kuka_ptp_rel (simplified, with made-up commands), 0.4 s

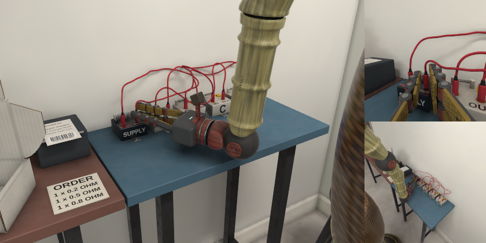R joints 2 63 79 32 160 86 1, 688 73 821, 95 31 2, 31 -95 1, 16. Torso joints 391. Camera 29 509 1179, 67 -59 -44, -66 -75 -1

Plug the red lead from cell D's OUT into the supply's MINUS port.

PTP_REL {A1 1.05, A2 -3.24, A3 2.61, A4 2.54, A5 -1.02, A6 1.28, A7 -0.58}
GRIP(39.8)
